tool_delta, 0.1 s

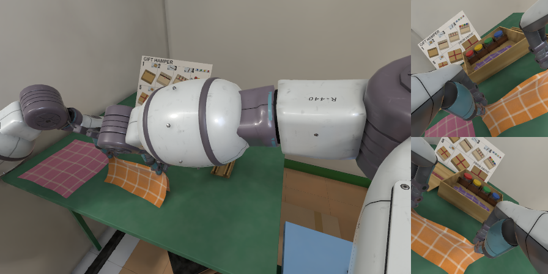R -138 456 446, 1 100 0, 39 0 92, 0, tips 19 47 154, 29 62 155, 7 63 155. L -315 455 515, 0 100 -1, -38 -1 -92, 0, tips 21 -49 154, 33 -63 155, 6 -61 154. Base. Camera 1376, 1 60 80, 100 -1 0

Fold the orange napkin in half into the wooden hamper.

R501501480500500500500t506531488i500481491m500490494 L500499480500500500500t504469487i496520491m501508496 B500500500
